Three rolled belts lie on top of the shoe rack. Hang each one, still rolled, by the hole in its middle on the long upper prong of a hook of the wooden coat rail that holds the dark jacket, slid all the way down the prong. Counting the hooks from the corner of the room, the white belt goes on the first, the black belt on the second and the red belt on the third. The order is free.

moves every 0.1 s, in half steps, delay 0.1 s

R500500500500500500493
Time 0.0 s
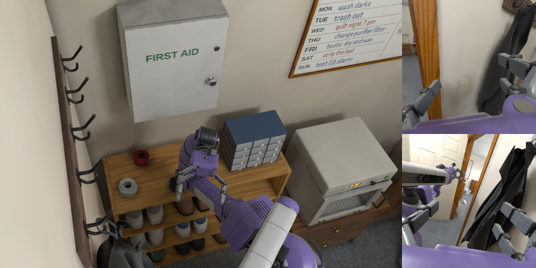C552 R516778398493507400401492507128e506856469 L519778267404507526522465591128e596850221

R495504503493498503500
R488512510480492506482
R476522517467486509500
R466530523457484511478
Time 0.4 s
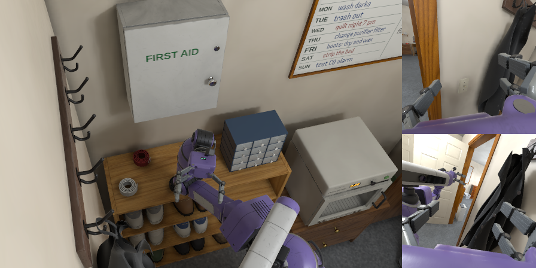C552 R514780400497497400401489504123e505862466 L519778267404507525522465591128e596850221

R457540527449486509500
R450550530444494504500
R445560537448506493500
R441570544457516480500
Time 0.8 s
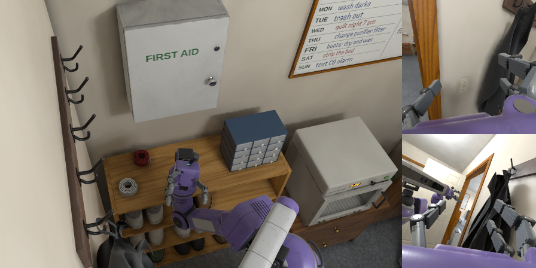C552 R504789406504458409401485502105e506892439 L518778267404507525521465591128e596850221

R443576553468524470500e587582431
R449580556480532463500e594564465
R456580560491536459500e598548501
R465580564499536457500e599536524
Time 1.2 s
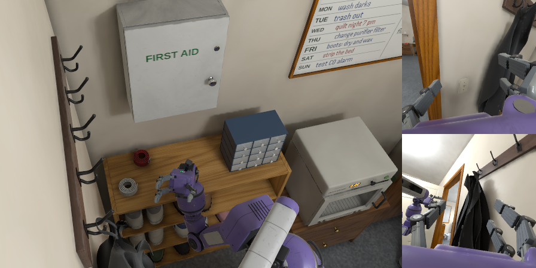C552 R492806418474442423403511524105e524911422 L518778267404507525522465591128e596850221

R473580566506536454500e597522542
R479580565512536454500e597512554
R488576563518534455500e594500564
R495572560521530453500e589490569
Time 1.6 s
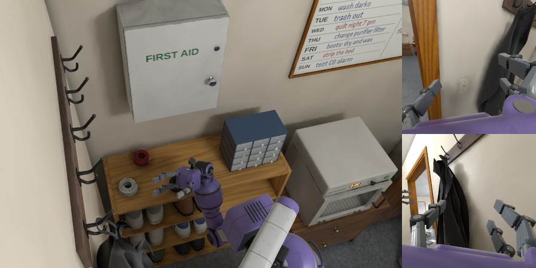C552 R486824432437462432423539550105e546917430 L518778267404507526522465591128e596850221

R500570557523528452500e586480572
R504568554527526453500e582472573
R510566549529524453500
R513566544529520453500
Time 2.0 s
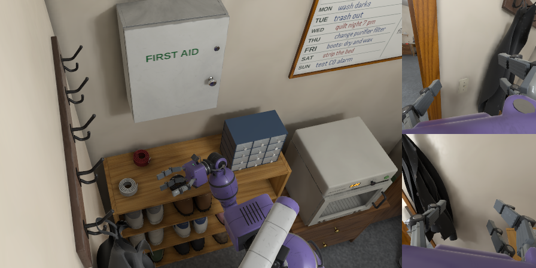C552 R487839445417500444452550572105e565913445 L519778267404507526522465591128e596850221

R518566541531518454500
R522568538533516452500
R527568537533516452500e552444561
R530568539531516452500
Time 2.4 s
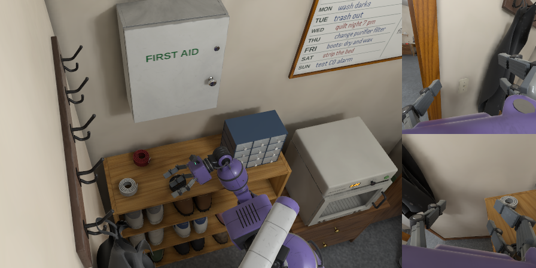C552 R491854453418542461480544588105e581902460 L519778267404507526522465591128e596850221

R532562548533518454500e567426558
R536556559536522459500e576414556
R535544571536528467500e576410546
R530528578534532475500e562418536
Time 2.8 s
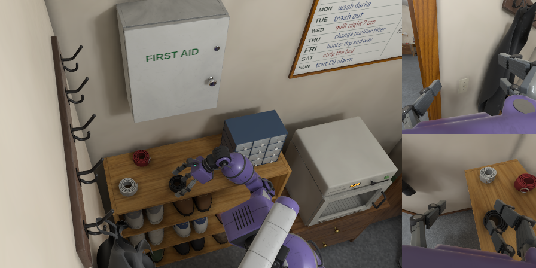C552 R498868465433573488506522597105e594887472 L518778267404507526522465591128e596850221

R521516570530530484500e536444522
R515508554523524491500e516474510
R507504532513514495500
R504502511
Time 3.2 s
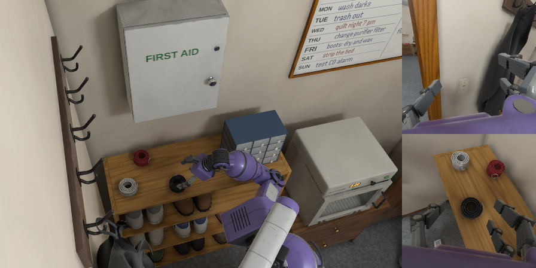C552 R503871479442580515527501596105e604875478 L519778267404507526522465591128e596850221

hold
R500498500
hold
R495514505
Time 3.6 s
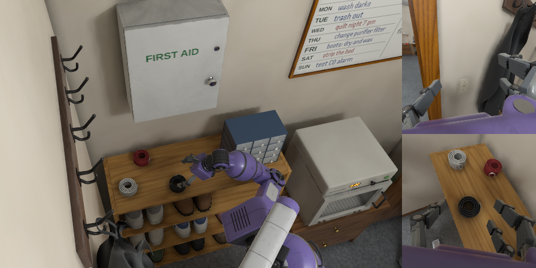C552 R503871480442580517528500596105e604874478 L519778267404507525522465591128e596850221

R487534512
R482550516
R482558518
R482558516
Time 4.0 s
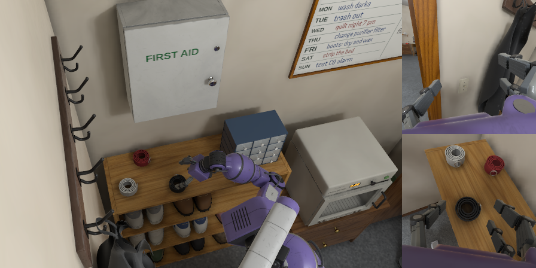C552 R500879482442580517528500596105e604878476 L518778267404507526522465591128e596850221

R483552511
R485544505
R487538503
R493526503
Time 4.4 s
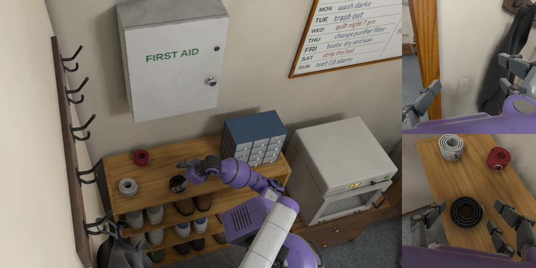C552 R496890485442580517528500596105e604883471 L519778267404507525522465591128e596850221

R498510502
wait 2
R500500500500500500460
R500500500500500500460
R500500500500500500460
hold
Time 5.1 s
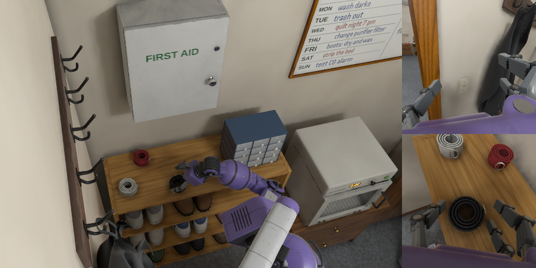C552 R495892485442580517528500596105e604885470 L518778267404507525522465591128e596850221

hold
R500500500500500500460
R500500500500500500460
R500500500500500500490
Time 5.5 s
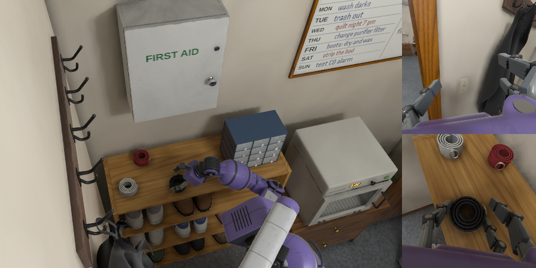C552 R495892485442580517528500596085e604885470 L518778267404507525522465591128e596850221

R500500500500500500490
R500500500500500500490
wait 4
R500476500
R502450500
R510424500500500502500
R521408498501498504500
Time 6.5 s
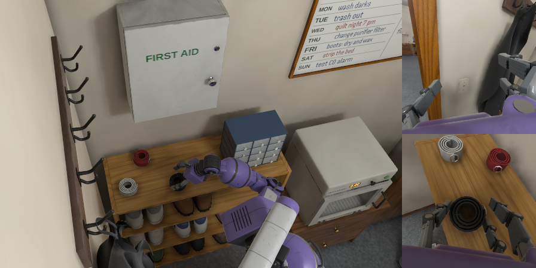C552 R496887485442580517528500596084e603882473 L518778267404507525522465591128e596850221

R533402497501498504500e502460527
R540402497501498506500e506464520
R542402497500496508500e511462517
R539402498500494508500e516454518
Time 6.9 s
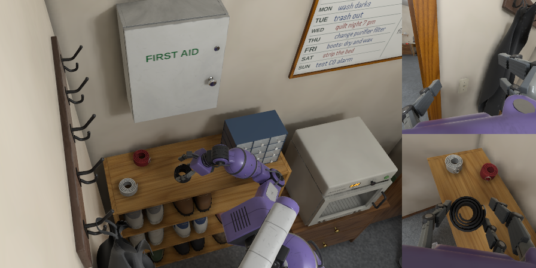C552 R502866484439578516527501596084e604873478 L518778267404507525522465591128e596850221

R535402498500494508500e533432520
R531400497500494510500e531428517
R526396495499494512500e515442518
R519394496499494512500e495452521
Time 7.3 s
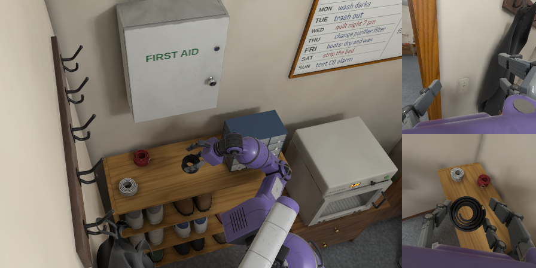C552 R510845483434574514523502597084e609860483 L518778267404507525522465591128e596850221

R513394495499494514500
R509394496499494514500e502440517
R505394495498492516500e514428511
R499392494500492516500
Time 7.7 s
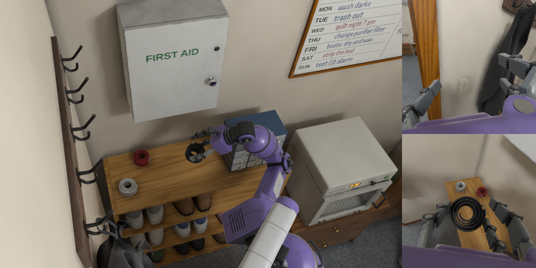C552 R514822482426567510518505598084e608848487 L518778267404507526522465591128e596850221

R491392494500492518500
R485394495500490518500
R480396496500490520500
R477396493500492520500
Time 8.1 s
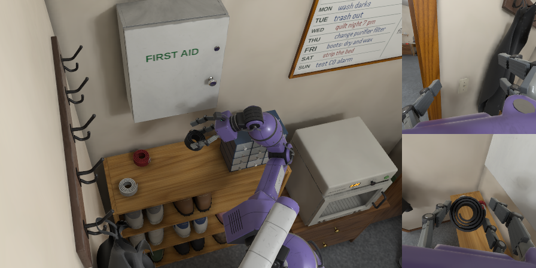C552 R512798481418558504510507599084e605834490 L518778267404507525522465591128e596850221

R471396492500492520500e451456518
R465398492499490522500
R459402493499490522500
R456402494499490522500e436464512
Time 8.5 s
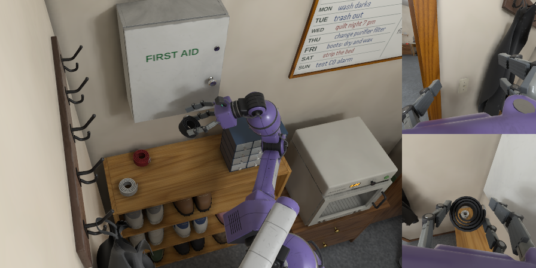C552 R506775479411545497502509600084e595824494 L519778267404507525522465591128e596850221

R456404494499490522500e428466511
R450406493499490524500e435466506
R446406492501490525500e440464501
R444408492501490525500e439464499
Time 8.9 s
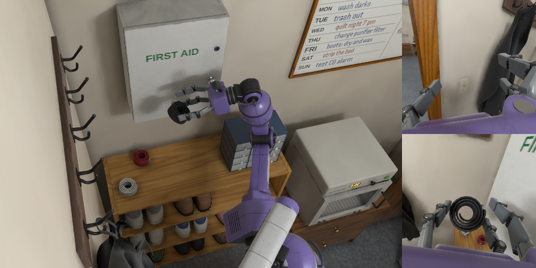C552 R496754478405530489492509599084e581815496 L519778267404507525522465591128e596850221

R442410493499490524500
R440414493499490524500
R442424493499492522500
R446430494500492520500e401486484
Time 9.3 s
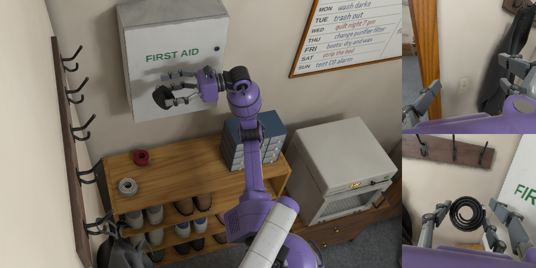C552 R484734476403514481482507598084e567806495 L519778267404507525522465591128e596850221

R446430494500492520500e375492474
R440428493498492520500e383484466
R446438492498494518500e411480466
R463452492499496514500e446484474
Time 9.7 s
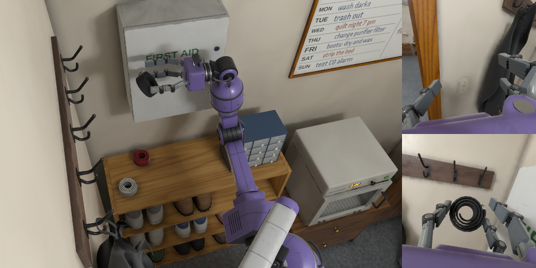C552 R471719475404500474474505596084e544802489 L518778267404507525522465591128e596850221

R480472498500498508500e471490483
R496486501
hold
R500500500500500502500
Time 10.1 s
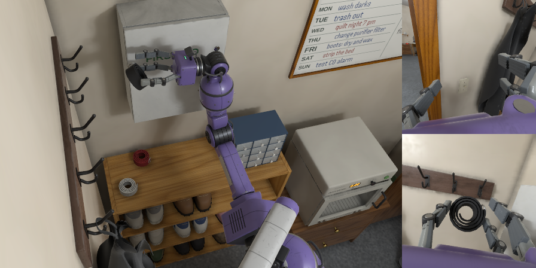C552 R465712474404494471471503596084e535799485 L519778267404507525522465591128e596850221

hold
hold
R495484487
R486464472
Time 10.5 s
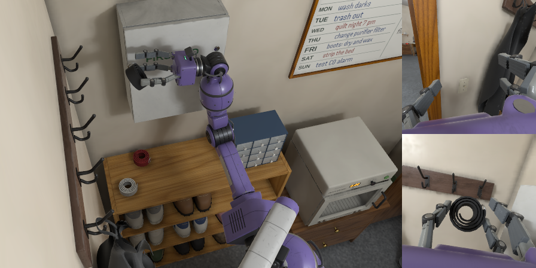C552 R465712474405493471471503596084e536800485 L518778267404507525522465591128e596850221

R474446453e444448447
R465432443500502500500e452434438
R469422438e469426436
R469422438e485424437
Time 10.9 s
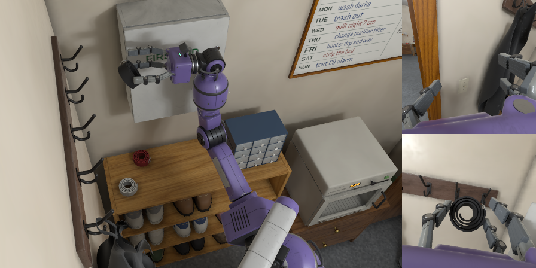C552 R460702466405494471471503596084e526789475 L518778267404507525521465591128e596850221

R467426444e497428440
R463434447500504502500e501436439
R453456453e495454448
R445478461e488476462
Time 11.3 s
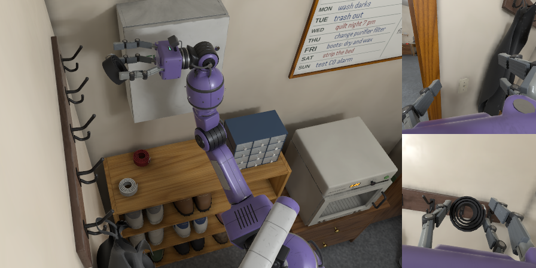C552 R453686453404494472471503596084e524773460 L519778267404507525522465591128e596850221

R444500475e484498482
R450516485
R459522491
R469524491
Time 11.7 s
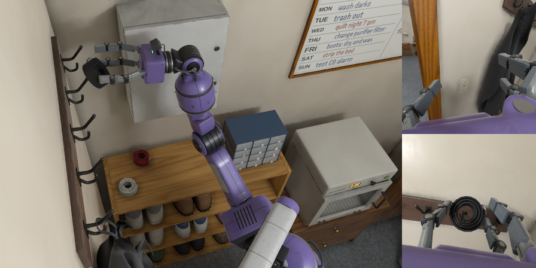C552 R441685446404494473473503596084e521771455 L518778267404507525521465591128e596850221

R475526490
R481528492
R483530494
R484532497
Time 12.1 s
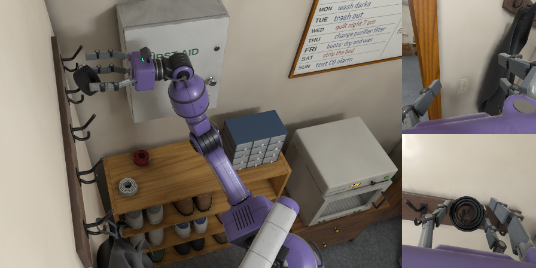C552 R435691444404493473473503596084e519776459 L518778267404507525522465591128e596850221

R487528495
R489524495
R495512497
R498504500
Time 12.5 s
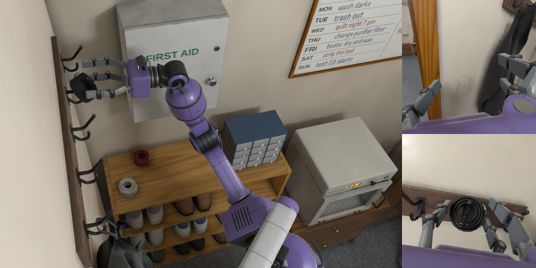C552 R432697444404493473473503596084e519781464 L518778267404507526522465591128e596850221

hold
hold
R500500500500500500520
hold
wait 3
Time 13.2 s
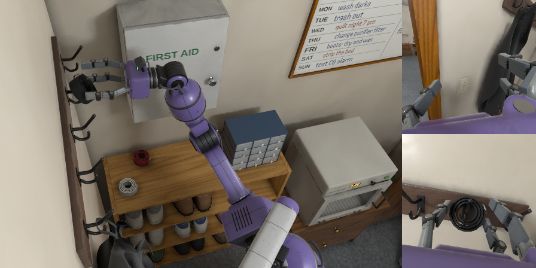C552 R432698444404494473472503596084e519781464 L518778267404507525522465591128e596850221

hold
hold
hold
hold
hold
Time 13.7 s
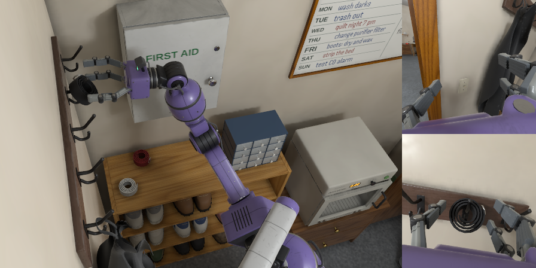C552 R432698443404493473472503596105e519781464 L518778267404507525522465591128e596850221

R523500507
R546502512
R561516520499504496500
R557538519500508490500
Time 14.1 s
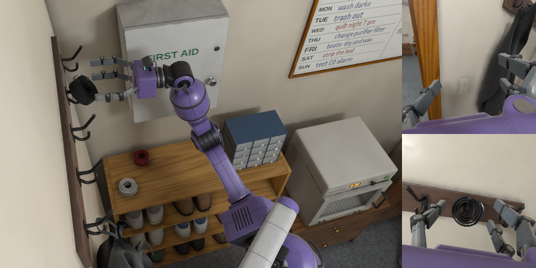C552 R438698445404494473473503596105e521783467 L518778267404507526522465591128e596850221

R517564506500512484500
R473586492499516477500
R455600490499518475500
R460604495499516477500
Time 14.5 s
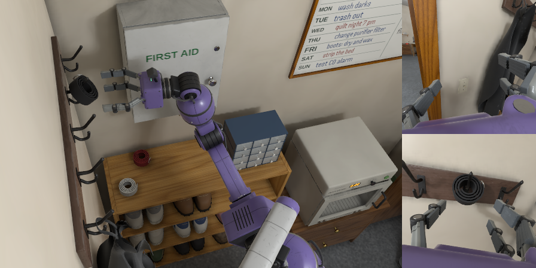C552 R440714446401506484484507599105e524789473 L519778267404507526522465591128e596850221

R473604502498514479500
R480604506498514479500
R484606507500514480500
R488608508500512482500
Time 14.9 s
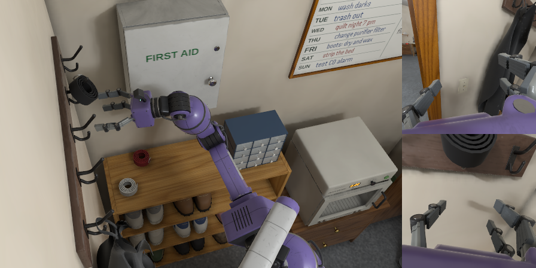C552 R434737447402521496498510600105e526795478 L519778267404507526522466591128e596850221

R492608510500512484500e527528526
R497606514500512484500e531524525
R501606515500510484500
R503604515498510483500
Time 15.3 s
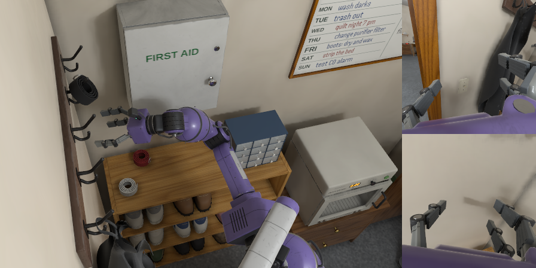C552 R432761449405532505508509599105e532802484 L519778267404507526522465591128e596850221

R503606515500510484500
R504606517499510485500
R506606518499508485500e535520518
R508604518499508485500e537516516
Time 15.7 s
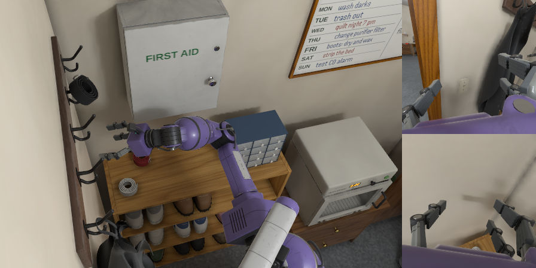C552 R433784453410542512517509598105e539808489 L518778267404507526522465591128e596850221

R510604519499510485500
R512604519499510487500
R512604521499508487500
R513606523499508487500
